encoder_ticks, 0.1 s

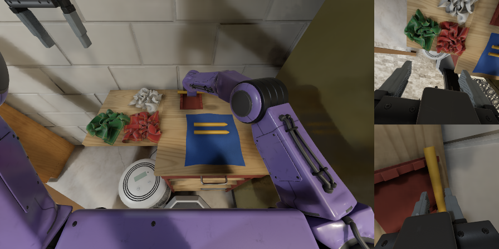R joints 116 -17 16 56 -36 -33 -28, 735 -26 909, 63 0 -78, 78 0 63, 32. L joints 155 -10 -34 60 68 -129 23, 509 331 1266, 0 0 -100, 0 -100 0, 94. Torso joints 706. Base. Head 0 54. Camera 123 0 1412, 58 0 -81, 0 -100 0
3366,1860,2233,2680,1633,1673,1729,32,3816,1932,1658,2732,2827,577,2308,94,706,0,0,2048,2047,2666

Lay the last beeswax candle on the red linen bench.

3291,1858,2229,2586,1633,1655,1707,32,3815,1933,1658,2731,2827,577,2309,94,706,0,0,2048,2047,2665
